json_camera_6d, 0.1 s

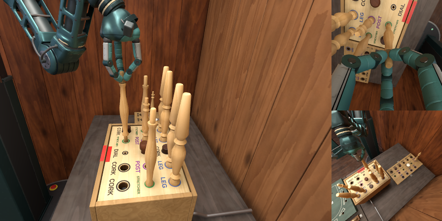R -118 -97 477, -4 90 44, -100 -7 6, 5, tips 0 -8 152, 11 6 152, -10 6 152. Base. Camera 557, 8 -90 -44
{"arm": {"position": [-0.118, -0.097, 0.477], "rotation": [-0.088, 0.432, -0.897, -0.996, -0.070, 0.064], "gripper": 0.005, "thumb": [0.000, -0.008, 0.152], "index": [0.011, 0.006, 0.152], "middle": [-0.010, 0.006, 0.152]}, "base": [0.000, 0.000, 0.000]}

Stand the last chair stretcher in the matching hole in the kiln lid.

{"arm": {"position": [-0.119, -0.083, 0.483], "rotation": [-0.088, 0.432, -0.898, -0.996, -0.068, 0.064], "gripper": 0.007, "thumb": [0.000, 0.008, 0.142], "index": [-0.013, -0.005, 0.135], "middle": [0.014, -0.005, 0.135]}, "base": [0.000, 0.000, 0.000]}
